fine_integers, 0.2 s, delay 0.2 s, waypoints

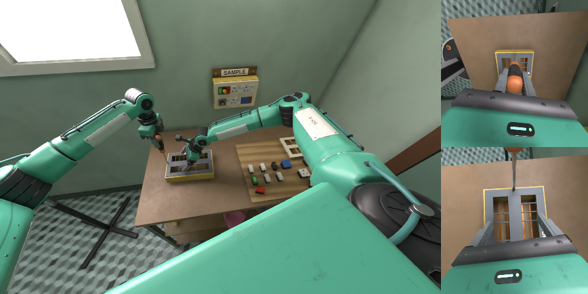R 624 -43 82, 21 54 -82, 97 -21 11, 100. L 655 38 227, -1 1 -100, 88 -47 -1, 28. Base. Head -24 49. Camera 128 -33 713, 60 -27 -75, -41 -91 0
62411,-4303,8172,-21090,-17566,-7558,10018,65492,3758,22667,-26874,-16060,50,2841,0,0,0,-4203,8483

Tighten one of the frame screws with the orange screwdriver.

62481,-4305,8094,-21091,-17568,-7554,10018,65492,3758,22267,-29520,-10497,-35,0,3,-1,-1,-4184,8492
